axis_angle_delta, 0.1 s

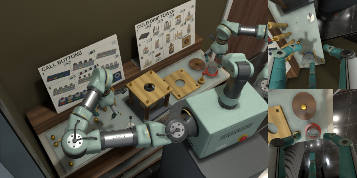R 460 -331 141, 0 1 -100, -51 -86 -1, 70, tips 0 -44 146, 38 22 147, -37 22 146. L 320 393 247, 0 0 -100, -90 -43 0, 69, tips 0 43 146, 37 -21 146, -37 -22 147. Base. Camera -392 571 1345, 56 -25 -79, -41 -91 0

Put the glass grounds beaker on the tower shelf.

right position: 0.2 -0.4 -0.4; rotation: -0.70 -0.71 0.12 0.4; gripper: 7.1; thumb: 0.0 0.1 0.0; index: 0.1 0.0 -0.1; middle: 0.0 0.0 0.0
left position: 0.0 0.0 0.0; rotation: -1.00 -0.02 0.02 0.1; gripper: 7.0; thumb: 0.0 -0.1 0.0; index: 0.0 0.0 0.0; middle: 0.0 0.0 0.0
base: 0.0 0.0 0.0
